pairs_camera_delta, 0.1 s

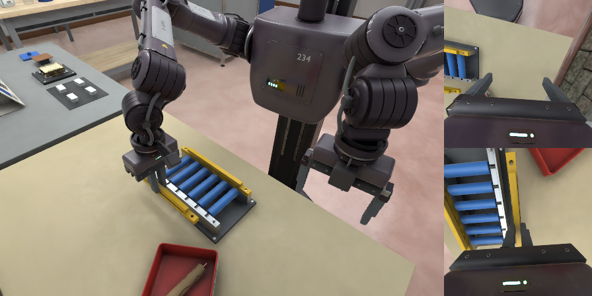R -152 89 619, -1 75 66, -67 48 -56, 11. L 202 96 475, -1 75 67, 81 39 -43, 110. Base. Camera 570, 1 -75 -66

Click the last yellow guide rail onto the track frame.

R: position x=+37 y=-3 z=+6 rotation rx=+0.1 ry=+0.5 rz=-0.2 grip=-11 | L: position x=+0 y=+0 z=+0 rotation rx=-0.1 ry=+0.0 rz=+0.0 | base forward=+0 left=+0 turn_left=+0.0
